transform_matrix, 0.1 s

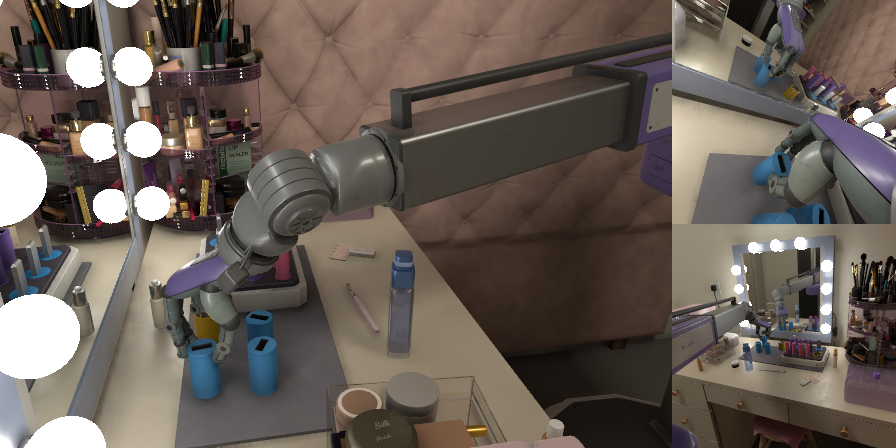R 895 214 70, 0 0 -100, 87 -49 0, 26, tips 15 26 122, 24 67 123, 6 66 123, -8 30 73, -17 30 64. Camera 816 745 447, -13 -91 -40, -99 14 0
matrix: 0.495 0.869 0.003 0.895 0.869 -0.495 -0.001 0.214 0.000 0.003 -1.000 0.070; gripper: 0.026; thumb: 0.015 0.026 0.122; index: 0.024 0.067 0.123; middle: 0.006 0.066 0.123; ring: -0.008 0.030 0.073; little: -0.017 0.030 0.064

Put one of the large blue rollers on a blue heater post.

matrix: 0.436 0.900 0.002 0.894 0.900 -0.436 -0.002 0.201 -0.001 0.003 -1.000 0.092; gripper: 0.011; thumb: 0.016 0.042 0.117; index: 0.023 0.059 0.121; middle: 0.006 0.056 0.119; ring: -0.008 0.029 0.069; little: -0.016 0.030 0.060
